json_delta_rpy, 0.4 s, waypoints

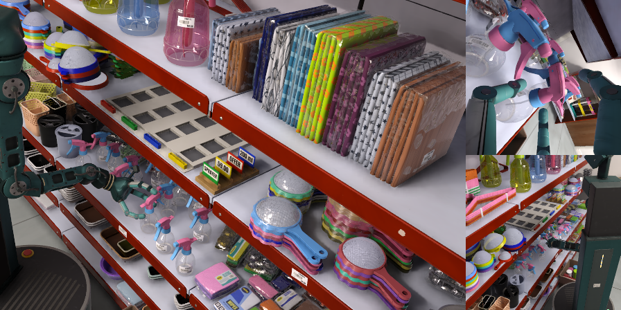R 431 211 108, 95 -18 -24, -4 -87 49, 87, tips 0 -41 152, 63 37 152, -35 20 152. Base. Camera 940 -1126 1315, -14 82 -56, 96 25 12

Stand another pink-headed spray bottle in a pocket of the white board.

{"arm": {"position": {"x": -0.1, "y": 0.0, "z": 0.0}, "grip": 0.52, "thumb": {"thumb_x": 0.0, "thumb_y": 10.7, "thumb_z": 1.2}, "index": {"index_x": 0.5, "index_y": -0.2, "index_z": 0.1}, "middle": {"middle_x": 5.7, "middle_y": -3.6, "middle_z": 1.2}}, "base": {"forward": 0.3, "left": 0.0, "turn_left": 0.0}}
